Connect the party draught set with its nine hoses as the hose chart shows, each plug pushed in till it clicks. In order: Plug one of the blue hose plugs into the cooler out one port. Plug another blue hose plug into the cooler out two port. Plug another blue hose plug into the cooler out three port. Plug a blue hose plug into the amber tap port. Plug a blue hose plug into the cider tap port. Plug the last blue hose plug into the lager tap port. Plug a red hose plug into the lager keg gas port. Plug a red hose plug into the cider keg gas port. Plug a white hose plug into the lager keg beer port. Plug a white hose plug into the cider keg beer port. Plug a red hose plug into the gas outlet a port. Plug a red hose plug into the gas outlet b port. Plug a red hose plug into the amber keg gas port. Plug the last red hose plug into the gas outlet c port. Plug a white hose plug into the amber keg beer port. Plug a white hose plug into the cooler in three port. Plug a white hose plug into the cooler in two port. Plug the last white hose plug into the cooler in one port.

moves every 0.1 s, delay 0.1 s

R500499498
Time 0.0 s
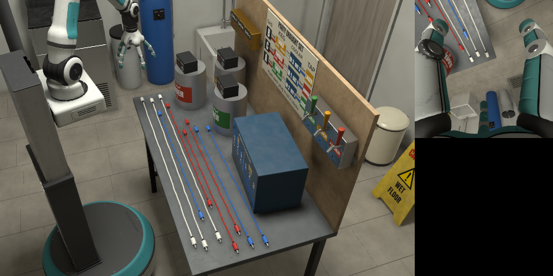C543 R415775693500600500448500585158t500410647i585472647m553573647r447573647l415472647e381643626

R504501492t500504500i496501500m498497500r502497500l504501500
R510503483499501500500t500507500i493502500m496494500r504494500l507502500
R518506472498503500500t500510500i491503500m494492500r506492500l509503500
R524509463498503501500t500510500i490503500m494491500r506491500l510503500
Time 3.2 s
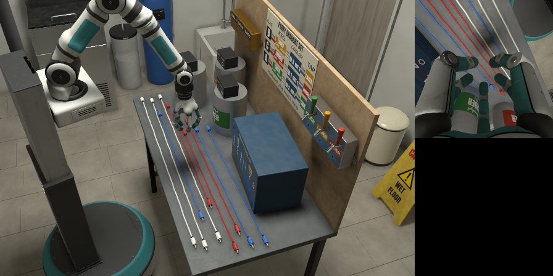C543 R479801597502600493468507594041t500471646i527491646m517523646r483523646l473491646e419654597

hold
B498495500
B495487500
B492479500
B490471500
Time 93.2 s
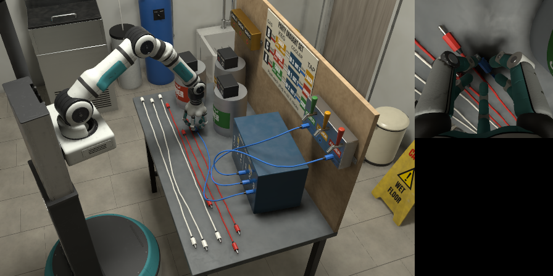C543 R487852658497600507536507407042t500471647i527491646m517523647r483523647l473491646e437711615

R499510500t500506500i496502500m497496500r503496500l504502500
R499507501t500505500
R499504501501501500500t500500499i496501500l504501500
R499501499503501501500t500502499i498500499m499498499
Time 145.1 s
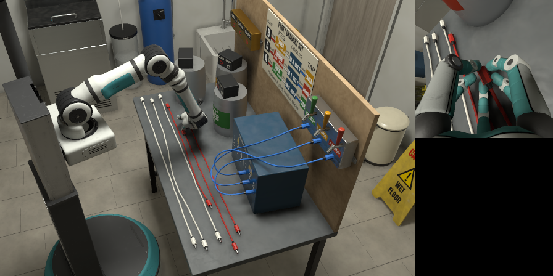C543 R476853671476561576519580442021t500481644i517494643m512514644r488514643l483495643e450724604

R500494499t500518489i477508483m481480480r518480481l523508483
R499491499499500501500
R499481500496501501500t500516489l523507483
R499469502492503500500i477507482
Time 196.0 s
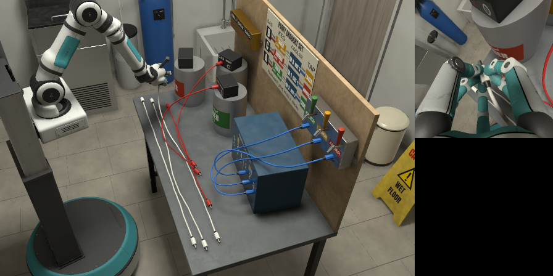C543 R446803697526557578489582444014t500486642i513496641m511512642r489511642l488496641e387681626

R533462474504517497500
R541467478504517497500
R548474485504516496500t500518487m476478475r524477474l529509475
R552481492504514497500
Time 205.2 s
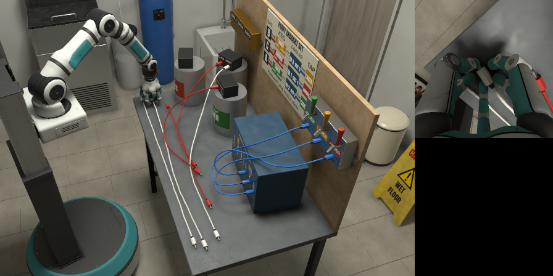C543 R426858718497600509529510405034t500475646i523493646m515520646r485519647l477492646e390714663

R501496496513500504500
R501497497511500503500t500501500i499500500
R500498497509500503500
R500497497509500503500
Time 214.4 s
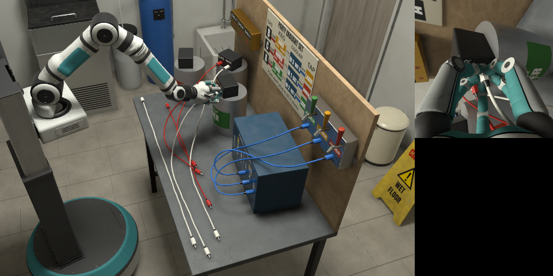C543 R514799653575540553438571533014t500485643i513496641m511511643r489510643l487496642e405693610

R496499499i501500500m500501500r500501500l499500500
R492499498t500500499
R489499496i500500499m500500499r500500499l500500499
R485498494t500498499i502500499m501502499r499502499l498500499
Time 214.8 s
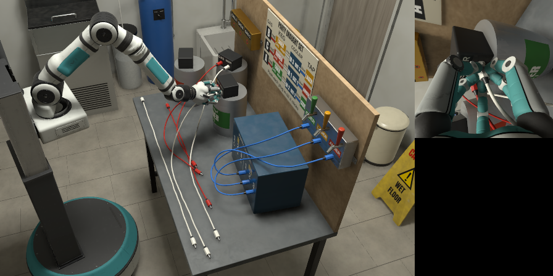C543 R512799652575541553438571533019t500482644i515495642m512512643r488512644l485495643e405692610

R482496492t500493501i508498501m504507501r496507501l492498501
R480490487t500491503i510497503m504509503r496509503l490497503
R477484482499499499500t500492503i509497504m504508503r496509503l491497504
R469484477491493495500t500495502i506498503m502506502l494498503
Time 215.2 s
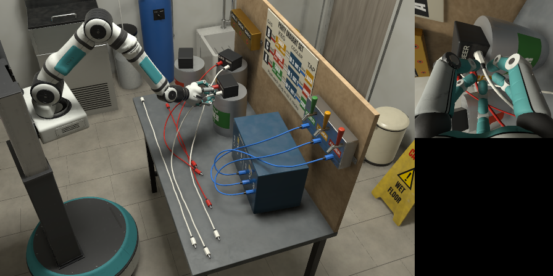C543 R504796648575540553438571533032t500475645i522493644m515518645r485518645l478493644e401688608

R462487476482487491500t500497501i504499502
R461491478476482489500m501502501r499502501l498499501
R461495481473479487500
R463498482473477486500
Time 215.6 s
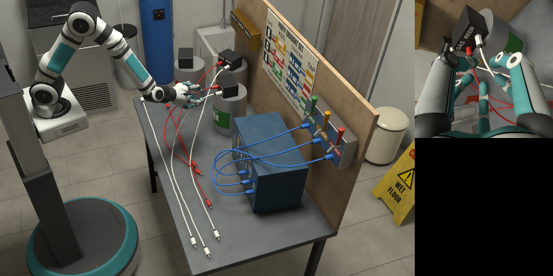C543 R488792638569546555446584498040t500472646i527491646m517523646r483522646l474492646e390679602

R464500483474476486500r500501500
R467503482474476486500
R469505481474475486500
R473508479475474487500l499500500
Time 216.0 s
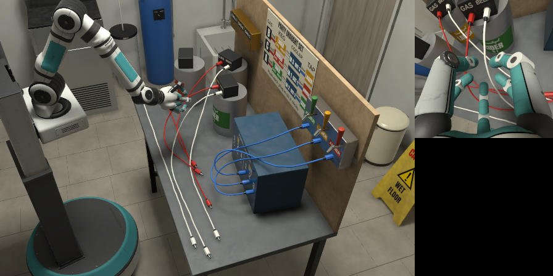C543 R472793631560555558474582449041t500471646i527491646m517523647r483523646l473491647e380673598

R476510476476474487500
R480513475476474486500
R484514474477473486500
R487515474478473487500
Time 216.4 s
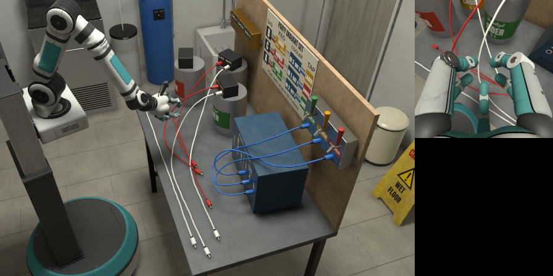C543 R462798621550565557516558420042t500471646i527491646m517523647r483523646l472491647e377672594

R489515474478472487500
R491516474479471488500
R494516474480471488500
R495516475481470488500
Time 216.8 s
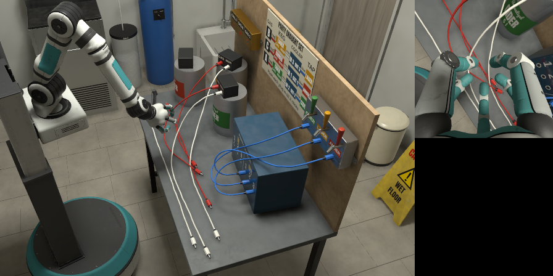C543 R457806609539574554559525423042t500471646i527491646m517523647r483523646l472491647e379673590

R496516476482469489500
R497517476483469490500
R498517476484468490500
R500516476484467490500
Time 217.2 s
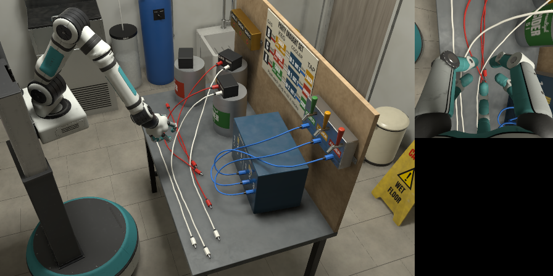C543 R456813598528583549590495457042t500471646i527491646m517523647r483523646l472491647e384676586

R501516477485467490500
R502516478486467490500
R504517478486467491500
R508517480487466492500
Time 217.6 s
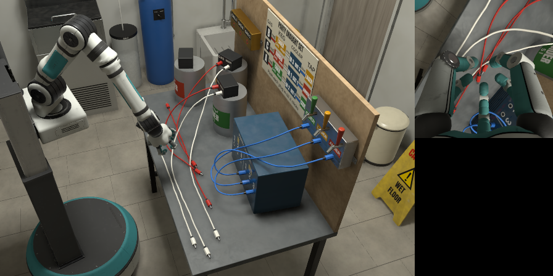C543 R456821588518589542597476510042t500471646i527491646m517523647r483523646l472491647e390681582

R511516482488466492500
R515514486488466492500
R519511490488466492500
R522508495489465492500
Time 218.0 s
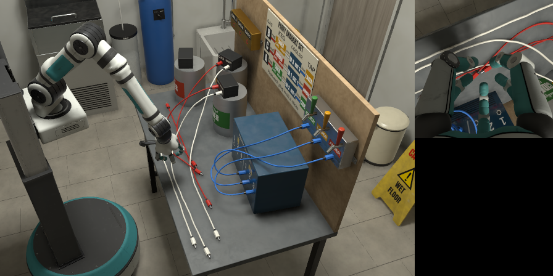C543 R462828580509594532574472561042t500471646i527491646m517523647r483523646l472491647e397687580

R524506500489465492500
R524503504489465492500
R525502507489465492500
R525502507490465493500
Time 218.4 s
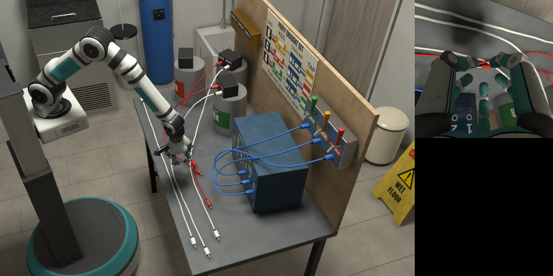C543 R473831580506598520528479594042t500471646i527491646m517523647r483523646l472491647e403692583

R525504508490465494500
R526507508489465495500
R525511508489465496500
R520518506490465497500
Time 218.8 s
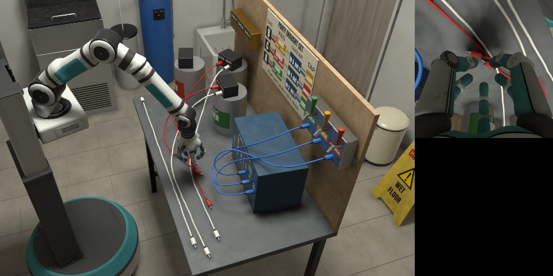C543 R485834583506600508473494596042t500471646i527491646m517523647r483523646l472491647e409698588

R515525505490466499500
R508526503492471501500
R502522501494478501500
R499512500496488501500
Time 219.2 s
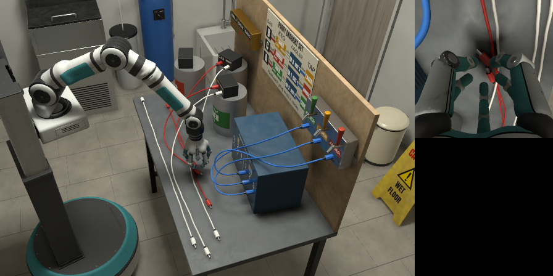C543 R491845584505600497432505573042t500471646i527491646m517523647r483523646l472491647e416708592

hold
R498499500500500499500
hold
R499499500
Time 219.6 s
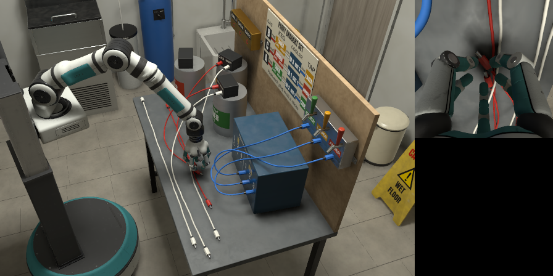C543 R490847584505600495427507568042t500471646i527491646m517523647r483523646l472491647e418710593

hold
hold
R499499501
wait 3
R501500498496500496500
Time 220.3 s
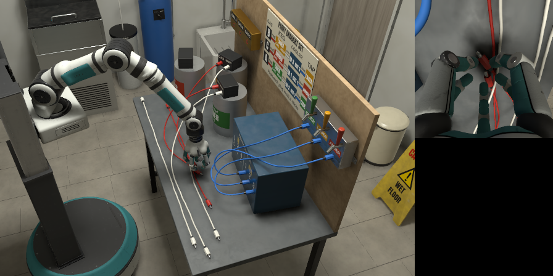C543 R491847584505600496427507568042t500471646i527491646m517523647r483523646l472491647e418710593

R502502496492500492500
R502502496490499490500
R502502496490499490500
R503501497491500490500
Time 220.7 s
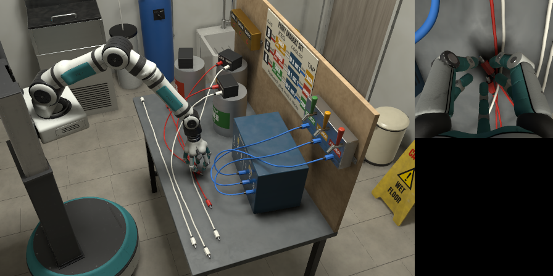C543 R492848583514598486428520567042t500471646i527491646m517523647r483523646l472491647e417709595

R503502497492500490500
R502502497492500491500
R502502496492500492500
R502503497493499492500
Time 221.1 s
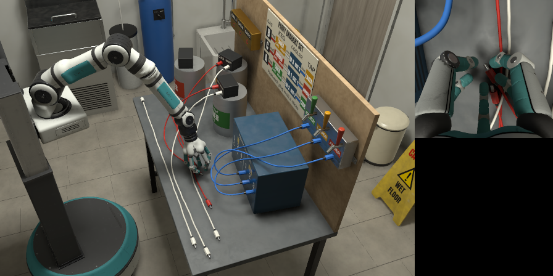C543 R494849581528592474432538563042t500471646i527491646m517523647r483523646l472491647e417708598

R501508499
R500512500
R500510499
R499506500
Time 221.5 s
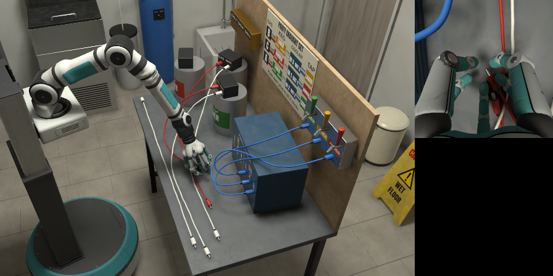C543 R495853580534589469434546559042t500471646i527491646m517523647r483523646l472491647e419711600

hold
hold
hold
Rt500502500i498500500m498498500r501498500l503500500
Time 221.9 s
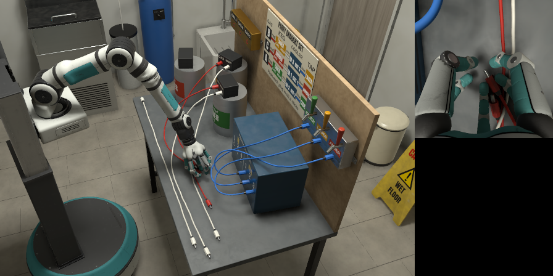C543 R495855580534588469434547559040t500472646i527491646m517522647r483523646l473491647e419712600

Rt500501500i499500500m499499500r501499500l502500500
Rt500502500i497501499m498497499r502497499l503501499
Ri499500500m499499500r501499500l502501500
Rl502501500
Rt500501499i498501499m498498499r501498499l503501499
Rt500501500i499500500m499499500r501499500l501500500
Rt500501500i498501499m498498499r502498499l503501499
Rt500501500
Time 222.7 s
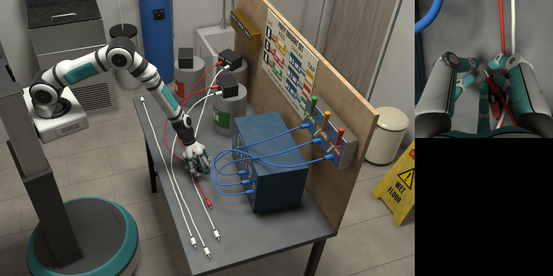C543 R495855580534588469434547559035t500474646i524492646m515520646r485521646l477492646e419712600

Rm499498499
hold
Rt500501500i499500500r501499500
R500499499
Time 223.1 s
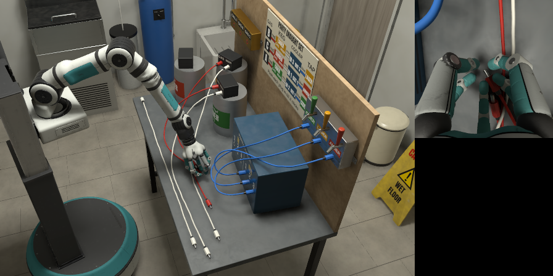C543 R495855580534588469434547559033t500475646i523492645m514519646r486520646l479493646e419712600

R503499497
R506499495m499499500l501500500
R509499493t500499501i501500501m501502501r499501501l498499501
R511499493
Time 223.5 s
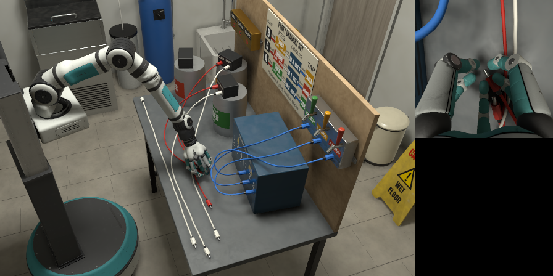C543 R496855579534588469434547559031t500476646i523493645m514518645r486519646l479493646e420713599

R509499494i501500501m501503501
R506500495t500497500i503499501m502504501r498503500l496499500
Rt500496500i504499500r498503500l495499500
Rm502503500r498503500
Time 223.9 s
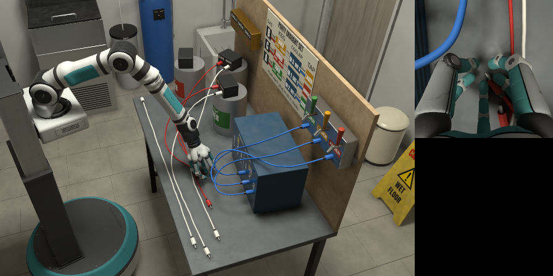C543 R501855576534589469434546559035t500474647i524492646m515521646r485520647l477492646e421715598

Ri502499500
hold
hold
R499497500
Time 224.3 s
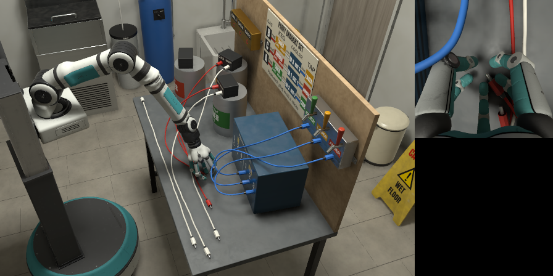C543 R501855576534589469434547559042t500471647i527491646m517523646r483523647l473491646e421716598

R499494500
R499491500501500501500
R497491501503500504500
R496493502506501507500
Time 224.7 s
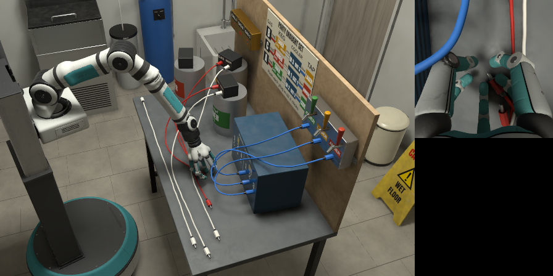C543 R501853576534589469434546560042t500471647i527491646m517524646r483523647l472491646e420714597

R496493503508501508500
R496492503509500509500
R495492503509499510500
R495492504509500510500
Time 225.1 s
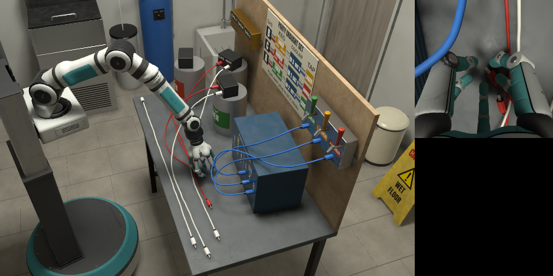C543 R499850577523595479430531564042t500471647i527491646m517524646r483523647l472491646e419712595

R495492504510500510500
R495492504510500511500
R496494503507500508500
hold
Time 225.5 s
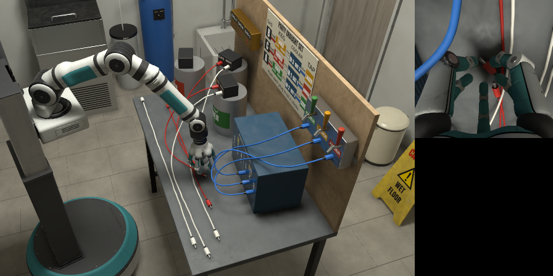C543 R497847580508599492427511567042t500471647i527491646m517524646r483523647l472491646e419713592

hold
hold
R497505501501496500500
R495511501501493500500
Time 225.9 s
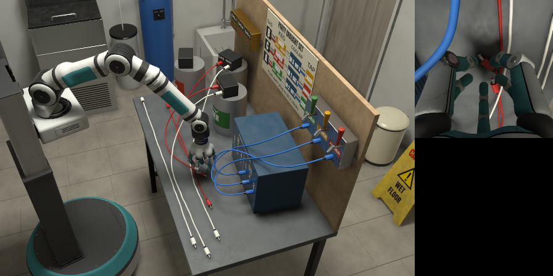C543 R496847580505600495427507567042t500471647i527491646m517524646r483523647l472491646e419714591

R494513501500492500500
R495513502500493500500
R497513501500495500500
R498513500t500502500i499501500m499499500r501499500l501500500
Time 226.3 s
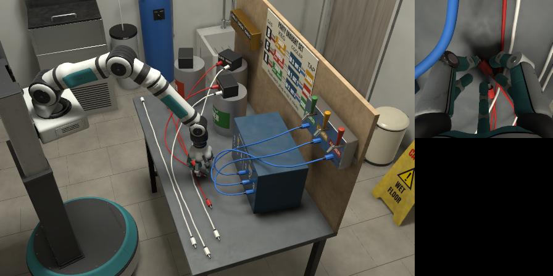C543 R495852581505600496420506559042t500471647i527491646m517524646r483523647l472491646e421717591

R500511499t500505500i496502500m497496500r503496500l504501500
R501507499t500505500
R500504499499500498500t500500499i496501500m497496500l504501500
R499501500498500496500t500502499i498500499m499499499r501499499l501500499
